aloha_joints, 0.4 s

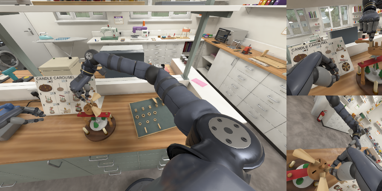R joints 85 27 -74 68 114 -76 -62, 604 -66 268, 7 8 -99, -15 99 7, 0, tips 15 41 124, 17 55 126, 7 45 63, -10 43 56, -22 42 51. L joints 64 32 -54 51 123 -61 -42, 685 152 212, -9 -62 -78, -69 60 -40, 5, tips 15 -37 125, 21 -57 126, 4 -57 126, -12 -57 122, -28 -60 109. Torso joints 783. Base. Head -41 43. Camera 113 -55 640, 55 -48 -68, -66 -75 0
[1.124, 0.566, -0.936, 0.897, 2.141, -1.064, -0.735, 0.05, 0.015, -0.037, 0.125, 0.021, -0.057, 0.126, 0.004, -0.057, 0.126, -0.012, -0.057, 0.122, -0.028, -0.060, 0.109, 1.483, 0.477, -1.296, 1.184, 1.989, -1.328, -1.082, 0.00, 0.015, 0.041, 0.124, 0.017, 0.055, 0.126, 0.007, 0.045, 0.063, -0.010, 0.043, 0.056, -0.022, 0.042, 0.051, 0.783, 0.000, 0.000, 0.000, -0.723, 0.750]

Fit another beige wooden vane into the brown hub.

[1.126, 0.567, -0.937, 0.900, 2.140, -1.064, -0.731, 0.05, 0.015, -0.036, 0.125, 0.021, -0.057, 0.126, 0.004, -0.057, 0.126, -0.012, -0.057, 0.122, -0.028, -0.059, 0.109, 1.475, 0.476, -1.300, 1.183, 1.986, -1.319, -1.092, 0.01, 0.017, 0.051, 0.121, 0.018, 0.044, 0.122, 0.007, 0.044, 0.062, -0.011, 0.044, 0.055, -0.022, 0.042, 0.051, 0.781, 0.000, 0.000, 0.000, -0.721, 0.751]
